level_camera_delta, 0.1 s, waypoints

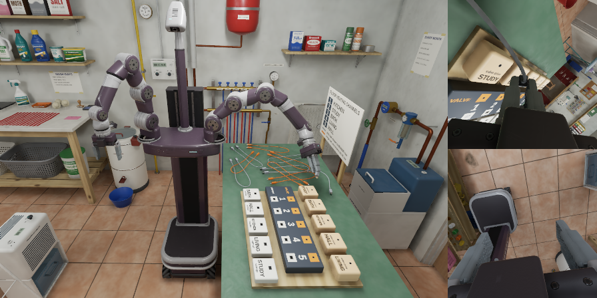R -557 628 1050, 0 100 0, -100 0 1, 94. L 459 672 1019, 17 67 -72, 52 -68 -51, 12. Base. Camera 823, 1 48 88, 100 -1 0

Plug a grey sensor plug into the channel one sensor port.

R500500500500500500500 L487499494504513491488 B501500500
